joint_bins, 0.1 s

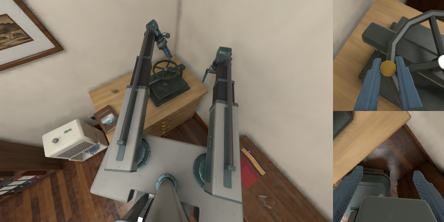R joints 1 103 108 0 -90 -1, 662 -177 928, 0 0 -100, 0 -100 0, 80. L joints 9 177 209 33 -100 75, 806 154 970, -10 -56 -82, -98 17 0, 21. Torso joints 678. Camera 23 14 1608, 43 9 -90, 21 -98 0

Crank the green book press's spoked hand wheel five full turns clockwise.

128 128 128 128 128 128 255 123 122 122 129 131 132 54 128
